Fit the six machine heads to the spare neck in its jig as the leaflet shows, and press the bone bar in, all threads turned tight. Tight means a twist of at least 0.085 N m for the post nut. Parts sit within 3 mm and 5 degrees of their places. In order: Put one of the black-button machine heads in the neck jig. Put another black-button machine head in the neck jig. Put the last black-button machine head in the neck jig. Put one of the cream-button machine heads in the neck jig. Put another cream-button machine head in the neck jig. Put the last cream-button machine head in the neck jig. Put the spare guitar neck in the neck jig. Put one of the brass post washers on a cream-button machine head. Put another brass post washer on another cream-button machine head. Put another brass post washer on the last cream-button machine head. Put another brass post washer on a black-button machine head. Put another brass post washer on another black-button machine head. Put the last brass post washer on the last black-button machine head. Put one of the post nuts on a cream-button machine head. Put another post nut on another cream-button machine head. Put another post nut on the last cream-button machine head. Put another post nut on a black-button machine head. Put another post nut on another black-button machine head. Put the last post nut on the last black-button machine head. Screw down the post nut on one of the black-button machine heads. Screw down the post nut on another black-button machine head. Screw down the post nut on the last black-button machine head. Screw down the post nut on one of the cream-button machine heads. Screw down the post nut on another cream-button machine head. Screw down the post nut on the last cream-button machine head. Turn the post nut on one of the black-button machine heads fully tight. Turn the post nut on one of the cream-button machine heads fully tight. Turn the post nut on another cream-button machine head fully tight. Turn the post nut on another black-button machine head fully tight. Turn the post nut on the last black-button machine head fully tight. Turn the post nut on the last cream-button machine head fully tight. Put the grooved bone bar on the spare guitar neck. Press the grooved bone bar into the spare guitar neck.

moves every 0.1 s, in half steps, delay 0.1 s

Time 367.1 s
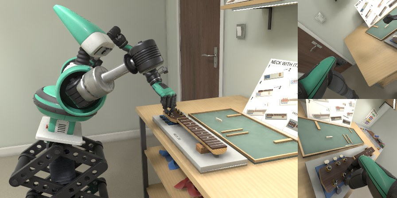C514 R524590548501600501572500430001t512535624i516558625m507545563r490543556l478542551e503522484 L484551632500600501404501473096t515512623i521394624m504394625r487393622l472396602e415547682

R504500501500504502500t500499500
R504498501t501499500i500501500
R502486502t503498500i500502500
R500474500t503498500i500503500e492486501
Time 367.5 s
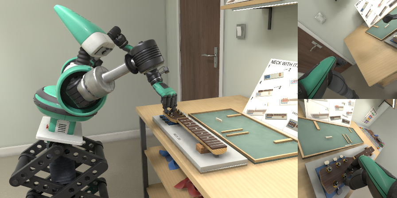C514 R525590548500600501571501429005t510532625i516560625m507545563r490543556l478542551e503522484 L484551633500600501404500473096t515512623i521394624m504394625r487393622l472396602e415547682

R500472498498492500500t503494499i499506500m500498503r500498504l500499503
R500480498498478500500t502495499i499504500m500497505r500499503
R501490496500452500500t502497500m500500505r500498507l501498506
R501496492500428500500i500501500m500500504r500500504l500499504
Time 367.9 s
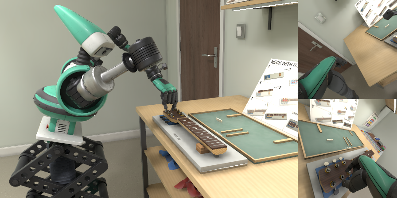C514 R525585548500600500577500436011t514527624i515565625m507542567r490542559l478540553e502520482 L484551633500600501404500473096t515512623i521394624m504394625r487393622l472396602e415547682

R500498488500406500500r500500504l500500503e465526402
R500498488500392500500m499500502r500500502l500500502e451538385
R500498488500384500500t500501500m499500502r500500502e443560380
R500500488500382500500m500500502e438572389
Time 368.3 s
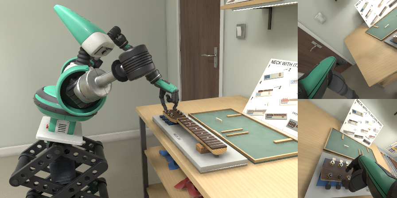C514 R526585546500600500600500508012t515527625i515566625m506543570r490541564l478539558e493528459 L484551632500600501404500473096t515512623i521394624m504394625r487393622l472396602e415547682

R502500488500386500500m500500502r500499501l501500501e438568407
R502500488502390502500m500500502r500499501
R503500490502394502500m500500502
R505500489502396502500r500500501l500500501
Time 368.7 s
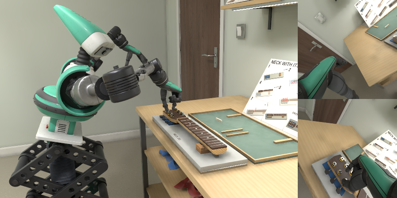C514 R526585543500600499566500575011t515528625i515566625m506543572r490540565l479539559e483540445 L484551632500600501404500473096t515512623i521394624m504394625r487393622l472396602e415547682

R505500489502398502500m500501502
R505498489502398502500
R503498492502396502500
R503500492500390502500
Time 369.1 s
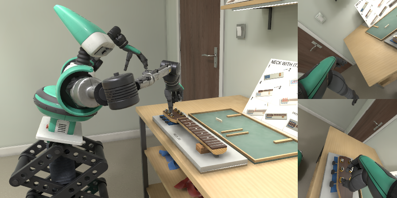C514 R527585541501600500502500600012t515528625i515566625m506543574r490541566l479539560e485543446 L484551632500600501404500473096t515512623i521394624m504394625r487393622l472396602e415547682

R501500492500392502500
R501500492500408502500
R499500494500430502500
R500500496498458502500e524492529
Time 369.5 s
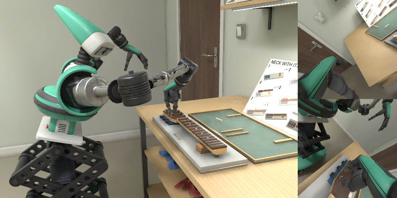C514 R527585539501600501442500582012t515528625i515566625m506543574r490541566l479539560e495543455 L484551633500600501404500473096t515512623i521394624m504394625r487393622l472396602e415547682

R500500498498480502500
R500500500
hold
R500500500500500500500
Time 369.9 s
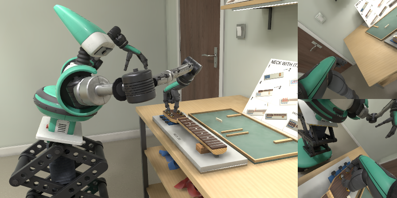C514 R527585539500600501435500576012t515528625i515566625m506543574r490541566l479539560e496542457 L484551633500600501404500473096t515512623i521394624m504394625r487393622l472396602e415547682

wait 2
R498502500
R498506500
R500514500
R500520498t500502500
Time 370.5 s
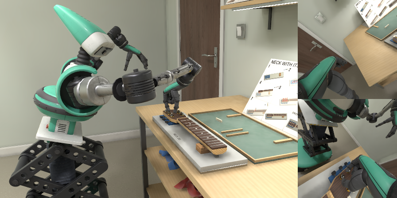C514 R527586539500600501435500576012t515528625i515566625m506543574r490541566l479539560e496542457 L484551633500600501404500473096t515512623i521394624m504394625r487393622l472396602e415547682

R500520498t500506500i500496500
R500516500
R500508500t500505500i500496500
Rt500505500i500496500
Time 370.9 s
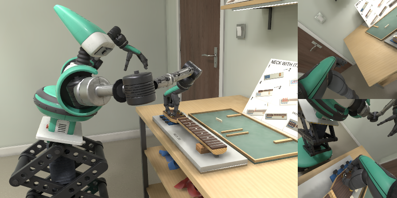C514 R527590539500600501435500576006t515533625i515563625m506543574r490541566l479539560e497544457 L484551632500600501404500473096t515512623i521394624m504394625r487393622l472396602e415547682

R500500500t500500499i500496500
Rt500499499i500496500
Rt500504499i500498500
Rt501511498i501494498m500500499r500500499l500500499
Rt502516496i502489496m500500497r500500497l500500497
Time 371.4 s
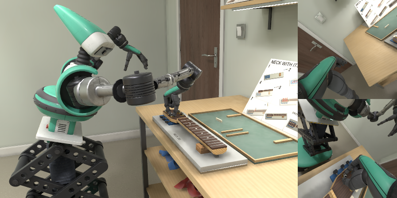C514 R527590539500600501435500576003t515534625i516559626m506544574r490541566l479539560e497544457 L484551633500600501404500473096t515512623i521394624m504394625r487393622l472396602e415547682

R500500500500508500500t501517495i502487495l501500497
R498500500500530500500m500500497r500500497
R498500500500558500500m500500497r500500497l501501498
R500500500500588500500t502515495m500500497l501500498e449502446
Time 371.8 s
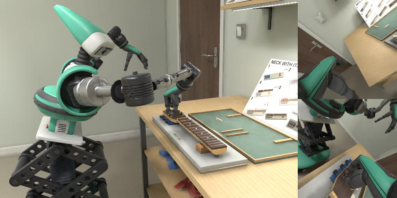C514 R527590539500600500451500587001t513535624i516559625m506544570r490540562l479540556e493544453 L484551633500600501404500473096t515512623i521394624m504394625r487393622l472396602e415547682

R500500500500608500500m500500497r500500497l500500498
R500498500502612498500t504515495m500500497r500500497l500500498
R500498500502608498500
R502498500502604500500m500500497r500501497l500501498
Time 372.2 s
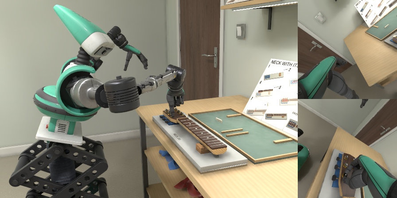C514 R528590539500600500514500599001t514535624i516559625m507544567r490540559l479540554e485545445 L484551632500600501404500473096t515512623i521394624m504394625r487393622l472396602e415547682

R502500500502604500500
R500500500500604500500m500500497l500501498e499486504
R500498500500604500500
R502498502500608500500m500501498r499501499l500501499e543462539
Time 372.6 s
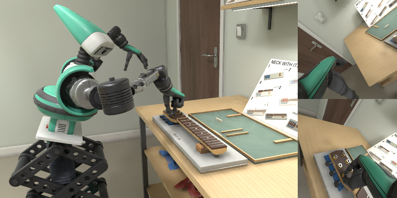C514 R528590539500600501575500566001t514535624i516559625m507544564r490541557l478541552e480545442 L484551632500600501404500473096t515512623i521394624m504394625r487393622l472396602e415547682

R502500500498614500500
R502500500498618498500e573440586
R502498500498612498500
R502498500498604498500
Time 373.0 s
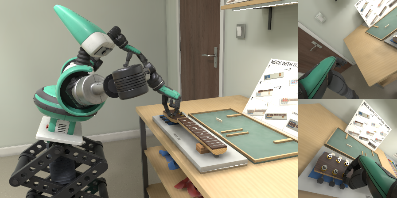C514 R527590539500600502599500486002t514535624i516558625m507545563r490542556l478542551e494534457 L484551633500600501404500473096t515512623i521394624m504394625r487393622l472396602e415548682

R502498498498596500500e552468590
R502500498496588502500e535456588
R502500498496580502500e518442580
R502498498496574500500e509446573
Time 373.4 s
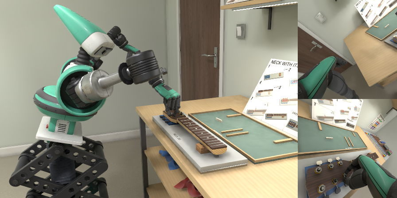C514 R527590539500600502573501432002t512535624i516558625m507545563r490542556l478542551e501526473 L484551633500600501404500473096t515512623i521394624m504394625r487393622l472396602e415547682

R502498498498568500500t507516495i502489496r500501499e503456560
R501500496498562502500e502468552
R501498496498556502500e498468545
R501498496498550502500
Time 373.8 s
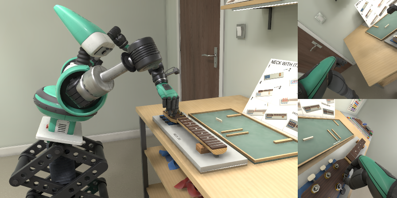C514 R527590539501600501539501408002t511534624i516558625m507545563r490543556l478542551e501518483 L484551633500600501404501473096t515512623i521394624m504394625r487393622l472396602e415547682

R502498498498542500500
R502498498498534502500t509517495e504500520
hold
Rt512517495
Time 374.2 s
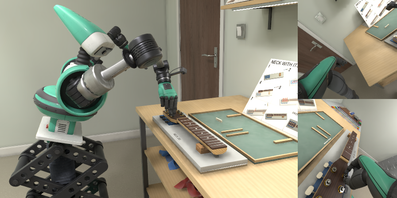C514 R527590539501600501517501401002t510534624i517558625m507545563r490543556l478542551e502518487 L484551633500600501404500473096t515512623i521394624m504394625r487393622l472396602e415548682

hold
hold
R502502500500514500500e498490512
R502504500500524500500t509514496i500494498e495482521
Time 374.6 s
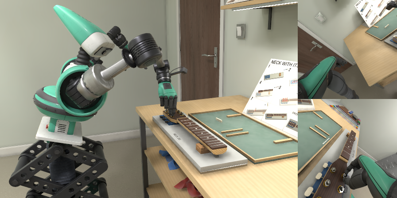C514 R527589539501600501514501401000t515538624i517554623m507545563r490543556l478542551e501517487 L484551633500600501404501473096t515512623i521394624m504394625r487393622l472396602e415547682

R502508500498530502500t501506498m500500501r500500501l500500501
R500508498499530504500t498507497i501495498m500500502
R500508498500530504500t498509497l501499501e502500514
R498508498500526502500t499510497i501493498e493484521
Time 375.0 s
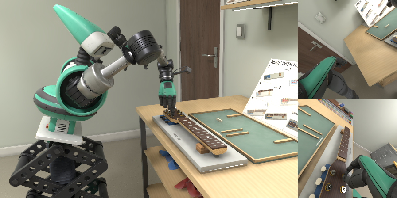C514 R527589539501600501496501400000t517539623i517554623m507545564r490543557l478542552e501515490 L484551633500600501404500473096t515512623i521394624m504394625r487393622l472396602e415547682

R498506500500516502500t500512496e491480521
hold
R498508498t501512496i502492497m500500499l500501499
hold
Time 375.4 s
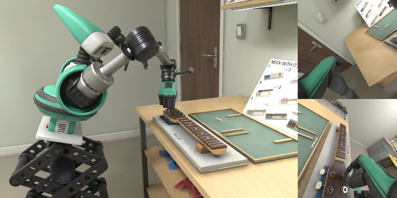C514 R527589539501600501487501401000t517539623i517554624m507545564r490543557l479541552e500512493 L484551633500600501404500473096t515512623i521394624m504394625r487393622l472396602e415547682

hold
R498508500498502502500t500506498i500496498
R498508500498504502500t499500500i499500500m500500501l500499501e497496510
Rt499499500i499501500e497494508
R498504498t500498500i500502500
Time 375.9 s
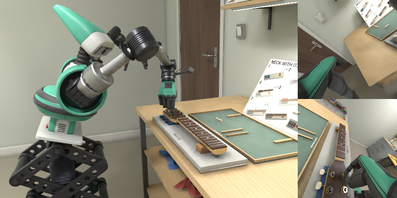C514 R527589539502600501485501401000t517538624i517554624m507545564r490543557l478541552e499511494 L484551633500600501404500473096t515512623i521394624m504394625r487393622l472396602e415548682

R498494498500500504500t500498500i500503501
R498482500t500497500i499504501
R498476502500494502500t499492500i499509501m500500502r500499502l501499502
R498478502500486500500t499492500m500499506r500500504l501498503
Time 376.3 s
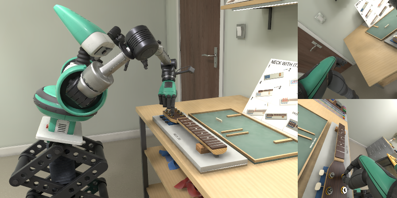C514 R527588539500600501485501401000t517536624i517557624m507545565r490543557l478541552e499511494 L484551632500600501404500473096t515512623i521394624m504394625r487393622l472396602e415547682

R500488500500468500500i499506501r500499504l501498503
R504494500500450500500t499497501i499503501m499501504l500499505
R504500501500426502500m499500502r500500502e487490473
R506500503500408502500t499500500i500501500m500500502r500500502e490502453
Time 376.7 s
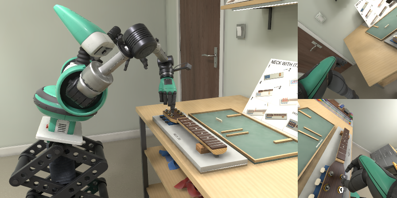C514 R528585539501600501505501400012t516528624i515565625m507544570r490541561l479539556e497509491 L484551633500600501404500473096t515512623i521394624m504394625r487393622l472396602e415547682

R506500503500392500500m500500502r500500502l501500502e493522428
R508500503500382500500m500500502r500500502e498548402
R508500503500376498500r500500502e494570386
R508498503502376498500e483584377
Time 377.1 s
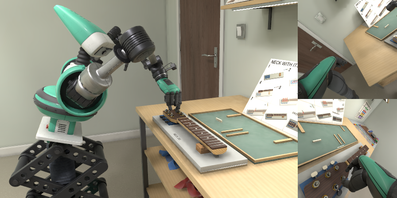C514 R529585540499600501577501436012t515528624i515566625m506544573r490542564l479539560e495517472 L484551633500600501404500473096t515512623i521394624m504394625r487393622l472396602e415547682

R506500503502378500500m500499501r500499501e469590379
R508500501500378500500r500499501
R508500501500380500500
R508500501502384500500
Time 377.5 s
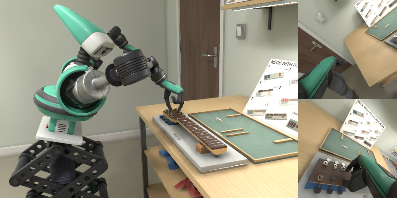C514 R531585540499600500599501515012t515528624i515566625m506543574r490541565l479539560e488533451 L484551632500600501404500473096t515512623i521394624m504394625r487393622l472396602e415547682

R510500501504390500500e460546453
R510500501504394500500
R510498501502398500500
R508500503502398502500
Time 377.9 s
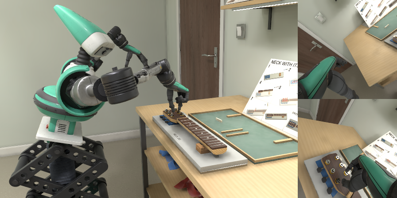C514 R533585541500600499568500573012t515528624i515566625m506543574r490541566l479539560e483539445 L484551632500600501404500473096t515512623i521394624m504394625r487393622l472396602e415548682

R508500503502396502500
R510500503502390502500
R510500503500382502500
R511500505500376502500
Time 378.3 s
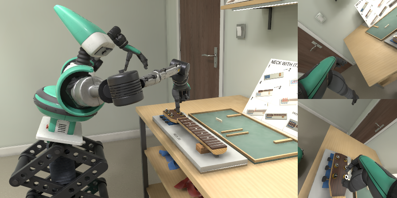C514 R535585541501600500503500600012t515528624i515566625m506543574r490541566l479539560e488541449 L484551632500600501404501473096t515512623i521394624m504394625r487393622l472396602e415547682

R509500505500374502500
R509500505500376502500e567494602
R508498503498380502500e558494606
R506498503498390502500e545486601
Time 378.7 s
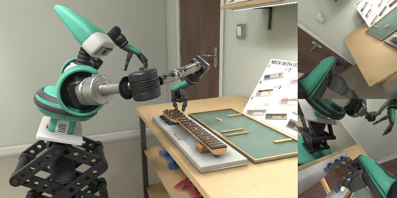C514 R537585541501600501427500568012t515528624i515566625m506543574r490541566l479539560e502542466 L484551632500600501404500473096t515512623i521394624m504394625r487393622l472396602e415547682

R506500503496404502500
R506500501496426500500
R504500501498446500500e512494545
R500500500498468500500
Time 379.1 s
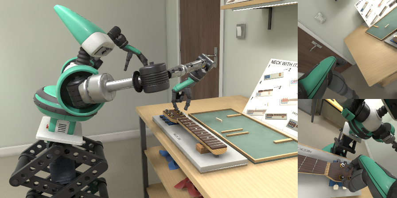C514 R538585542500600501400500508012t515528624i515566625m506543574r490541566l479539560e509540482 L484551633500600501404500473096t515512623i521394624m504394625r487393622l472396602e415547682

R500500500498484498500
hold
hold
R500500500500500500500
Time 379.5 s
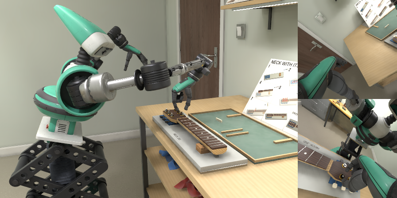C514 R538585542500600501400500493012t515528624i515566625m506543574r490541566l479539560e510539486 L484551633500600501404500473096t515512623i521394624m504394625r487393622l472396602e415547682

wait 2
R498502500
R498508498
R500516498
R500522498t500502500i500497500
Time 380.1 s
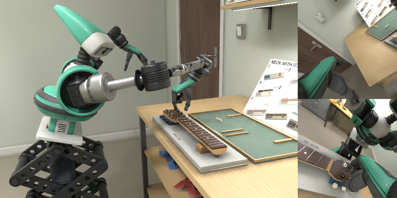C514 R538586542500600501400500493012t515528624i515566625m506543574r490541566l479539560e510540486 L484551633500600501404500473096t515512623i521394624m504394625r487393622l472396602e415547682

R500520500t500504500i500495500
R500514500i500495500
Rt500504500i500495500
Rt500504500i500495500
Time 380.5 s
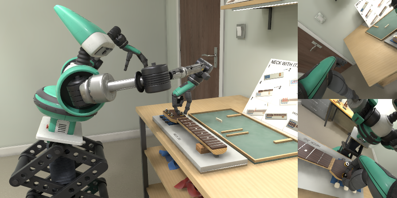C514 R538590542500600501400500493006t515531624i516562626m506543574r490541566l479539560e510541485 L484551633500600501404500473096t515512623i521394624m504394625r487393622l472396602e415547682

Ri501495500
Rt500500499i500498499
Rt500505498i501493497m500500499l500501499
Rt501511497i502488496m500500497r500500497l500500497
Rt501514496i502486495l501500497
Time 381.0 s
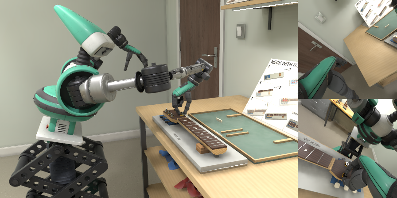C514 R538590542500600501400500493003t515533624i516559625m506543574r490541565l479539559e510542485 L484551633500600501404500473096t515512623i521394624m504394625r487393622l472396602e415547682

R500500500500514500500m500500497r500500497l501500497
R500500500500538500500i502486495m500500497r500500497l501501497
R500500500500568500500m500500497e486500453
R500500500500596500500t502513496m500500497r500500497l500500498
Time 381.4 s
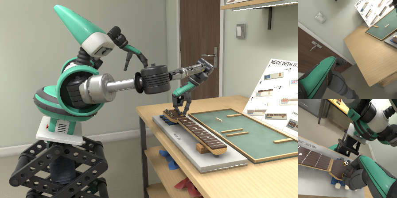C514 R538590542500600500400500509001t514534624i516558625m506544570r490540561l479540555e510542483 L484551633500600501404500473096t515512623i521394624m504394625r487393622l472396602e415547682

R500500500502614500500m500500497r500501497l500500498e463496410
R500498500502622500500
R500498500502622500500m500500497r500501498l500501498
R502500500502622500500e438500409
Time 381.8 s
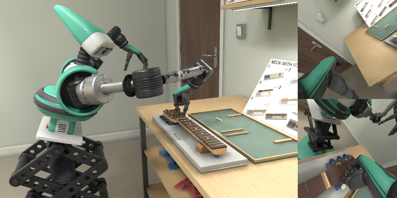C514 R538590542500600499435501576002t514534624i516558625m507544566r490541558l479540553e503541468 L484551632500600501404500473096t515512623i521394624m504394625r487393622l472396602e415547682

R502500500502620500500t503513496m500500497r499501498
R502500500502616498500
R500500500502610498500m500501498l500501499
R500500500502604498500e459490465
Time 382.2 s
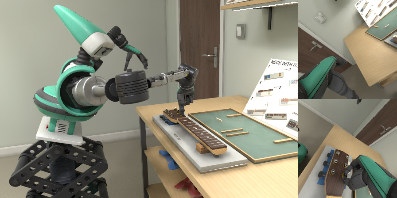C514 R539590542500600499520501598002t515534624i516558625m507544563r490542556l478541551e489541450 L484551633500600501404500473096t515512623i521394624m504394625r487393622l472396602e415548682

R500500500502600500500
R500500500502598500500
R500500500500598500500e505476511
R500498500500596498500
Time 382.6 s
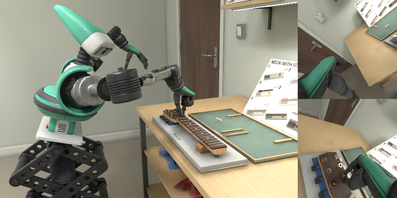C514 R539590542500600501572500570002t515534624i516558625m507545563r490542556l478542551e486539448 L484551632500600501404500473096t515512623i521394624m504394625r487393622l472396602e415547682

R502498500500592498500e527460539
R502500498500586498500
R500500498498580500500
R500500498498572500500e536466562
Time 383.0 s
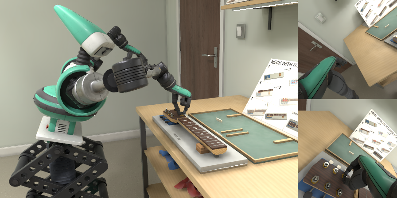C514 R539590542501600502599499516002t514534624i516557625m507545562r490542556l478542551e490533454 L484551633500600501404500473096t515512623i521394624m504394625r487393622l472396602e415547682

R500502500498566500500
R500502498498560500500t506514496i502488496r500501500
R498506498498554502500t503507498i501495498m500500501e525480553
R500508498498548502500t502508498i501493498l500500501
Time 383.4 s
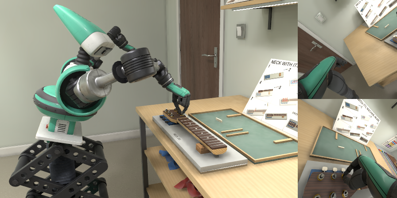C514 R539589542501600501595499468000t514537623i517553624m507545563r490543556l478542551e498526467 L484551632500600501404500473096t515512623i521394624m504394625r487393622l472396602e415547682

R500508500500544502500t502509497i501492497
R498508500500530502500t503511497i501491497
R498508498498514502500t505512496i502491496l501500500
hold
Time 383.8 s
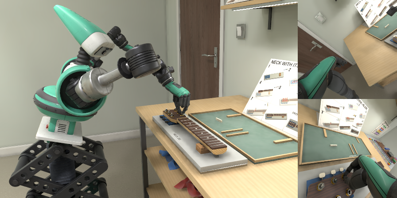C514 R539589542502600501586499449000t512537623i517552624m507545563r490543556l478542552e500524472 L484551633500600501404500473096t515512623i521394624m504394625r487393622l472396602e415547682

hold
hold
R500508500500502502500t503508498i500494498
R500508500500504502500t501502500i500498500
Rt500499500i500501500
